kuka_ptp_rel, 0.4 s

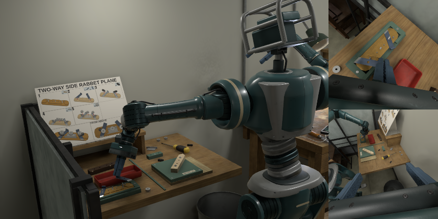R joints 87 60 -46 86 -53 92 -50, 466 -248 456, 14 80 -58, 99 -7 14, 110. L joints 89 78 -113 95 -113 93 146, 336 559 72, -30 46 -83, 83 55 1, 3. Torso joints 483. Base. Camera -957 913 714, 88 -40 -27, -42 -90 -5

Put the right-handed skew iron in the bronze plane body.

R: PTP_REL {A1 -0.02, A2 -0.02, A3 -0.01, A4 -0.08, A5 -0.01, A6 0.02, A7 -0.06}
L: PTP_REL {A1 -1.06, A2 1.29, A3 -0.20, A4 -0.80, A5 -0.46, A6 -2.36, A7 -0.64}
L: GRIP(0.0)
